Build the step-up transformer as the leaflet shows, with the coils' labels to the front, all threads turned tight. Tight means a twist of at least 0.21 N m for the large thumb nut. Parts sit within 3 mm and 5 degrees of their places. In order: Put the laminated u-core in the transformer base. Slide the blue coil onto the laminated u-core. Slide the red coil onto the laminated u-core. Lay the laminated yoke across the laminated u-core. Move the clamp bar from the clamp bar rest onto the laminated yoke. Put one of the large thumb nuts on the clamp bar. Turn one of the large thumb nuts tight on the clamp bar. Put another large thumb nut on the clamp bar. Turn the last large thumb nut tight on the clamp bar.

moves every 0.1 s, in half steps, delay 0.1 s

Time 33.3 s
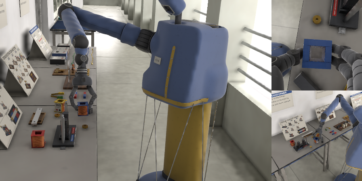C520 R437671680507591460402500481052t500463676i515537677m485537678e394560810

R535418451500502500500
R526430431502504501500
R511444413e509450421
R499456406500502500500e509460421
R485470402e506474422
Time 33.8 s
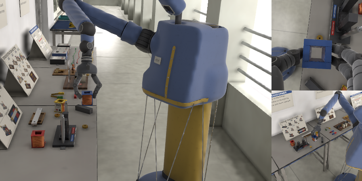C520 R442654661506592461401500484052t500463676i515537677m485537678e397546792

R478478402498504499500e505484423
R471486402e504492425
R465490404499504502500e504498425
R460496405e506500426
R459502407e505508428
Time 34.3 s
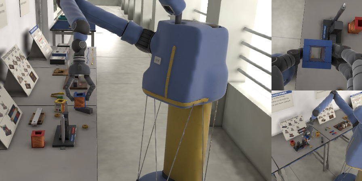C520 R433651635506592461401500486052t500463676i515537677m485537678e398544769

R454504411496504502500e504512432
R453510417e504516437
R460512435e504516448
R472510457499502502500e502512466
R486506480e501508484
